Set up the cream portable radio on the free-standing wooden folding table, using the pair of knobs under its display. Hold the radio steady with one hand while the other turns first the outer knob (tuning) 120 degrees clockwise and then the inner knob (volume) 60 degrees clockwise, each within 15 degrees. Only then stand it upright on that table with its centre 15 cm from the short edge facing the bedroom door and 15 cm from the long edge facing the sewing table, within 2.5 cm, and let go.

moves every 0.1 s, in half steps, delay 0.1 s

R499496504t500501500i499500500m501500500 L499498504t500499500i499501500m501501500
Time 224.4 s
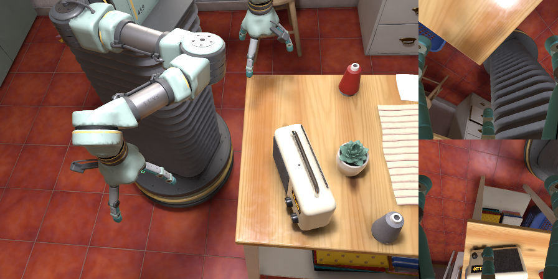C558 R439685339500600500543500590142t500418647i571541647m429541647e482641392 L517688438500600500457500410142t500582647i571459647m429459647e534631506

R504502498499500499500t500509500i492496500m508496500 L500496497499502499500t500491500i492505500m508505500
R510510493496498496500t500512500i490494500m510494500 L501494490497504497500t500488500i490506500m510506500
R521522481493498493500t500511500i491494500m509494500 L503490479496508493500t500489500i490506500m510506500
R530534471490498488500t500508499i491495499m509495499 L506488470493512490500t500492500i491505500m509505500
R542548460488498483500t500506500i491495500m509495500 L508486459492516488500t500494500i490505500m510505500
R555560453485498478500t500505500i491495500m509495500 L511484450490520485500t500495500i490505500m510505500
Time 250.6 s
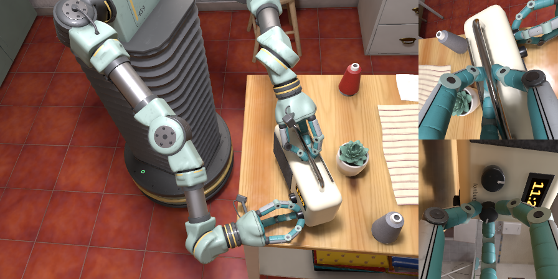C558 R530723331597499525511412454020t500482646i517509646m485509646e456684373 L539693357528571435407503464000t500511645i504495645m496501644e510650466

R495492509560500515500t500504498i494497497m505497497
R495492509533500509500t500500501i500500501m500501500
Rt500499500i501501500m499501500
R495492509t500497500i502501500m498501500
Rt500496500i503502500m497502500
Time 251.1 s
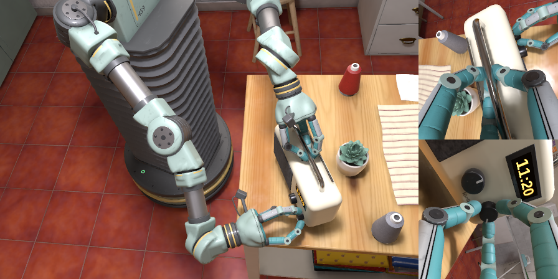C558 R530723331597499525519439423023t500481647i518510647m483510646e456683372 L539693357528571435407503464000t500511645i504495645m496501644e510650466

Rt500496500i504502500m497502500
Rt500497500i503501500m497502500
Rt500498500i502501500m497501500
Rt500498500
hold
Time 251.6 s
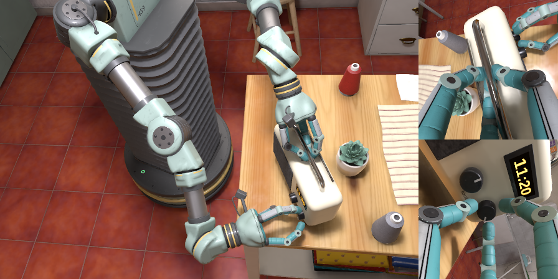C558 R530723331597498525519439423032t500476646i521512646m479512646e456683372 L539693357528571435407503464000t500511645i504495645m496501644e510650466

hold
Ri500501500
R493492507
R490492507
R485492505
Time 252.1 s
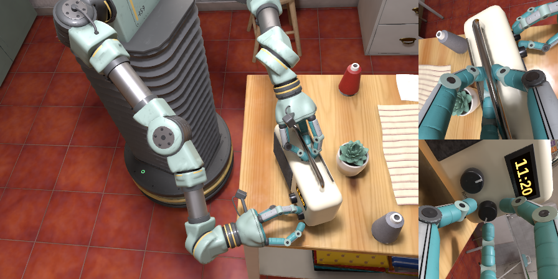C558 R530723330597498525519439423034t500475646i522513646m478512646e456683372 L539693357528571435407503464000t500511645i504495645m496501644e510650466

R477492504
R469494510501500501500
R465494522504500501500
R467494538509500503500
R475494553516500504500e544504547
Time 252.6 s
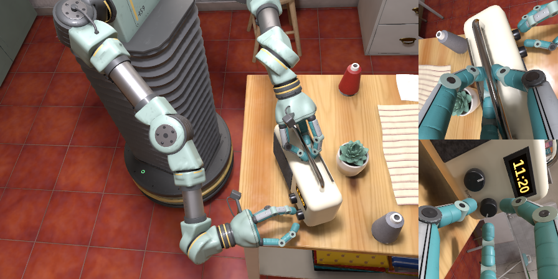C558 R525723331597499525519440422034t500475646i522513646m478512646e460682376 L539693357528571435407503464000t500511645i504495645m496501644e510650466

R484492556519500504500e540506548
R489492550516498504500e530508541
R491494536511498502500e517504526
R492496523
hold
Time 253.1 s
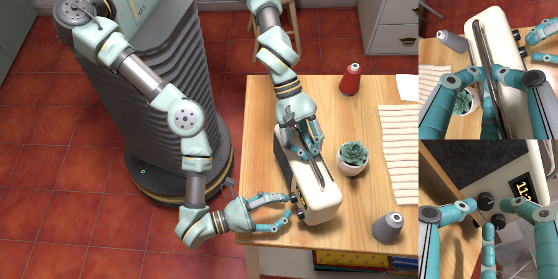C558 R523722340597499525521449417034t500475646i522513646m478512646e466683384 L539693358528571435407503464000t500511645i504495645m496501644e510650466

hold
hold
hold
hold
hold
